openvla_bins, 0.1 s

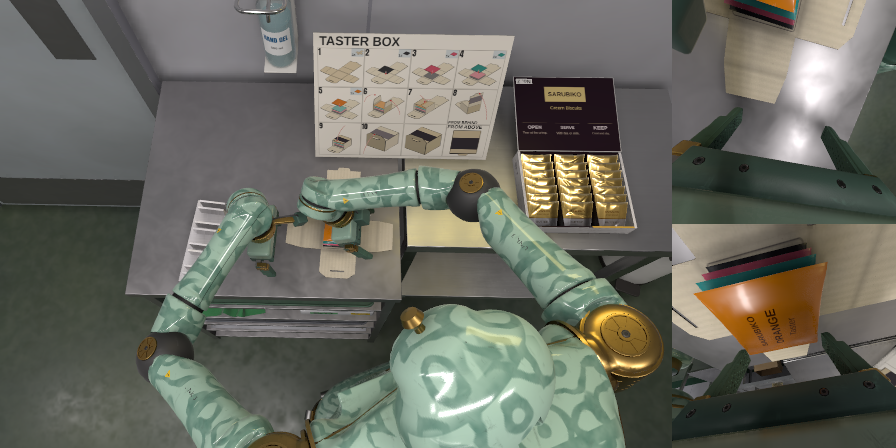R 72 20 1122, 50 34 80, 6 -93 35, 100. L -141 53 1113, 10 36 93, -6 93 -35, 110. Base. Camera 1934, 0 -36 -93

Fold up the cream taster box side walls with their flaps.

133 129 128 128 115 133 231 128 128 128 128 128 128 255 128 128 128
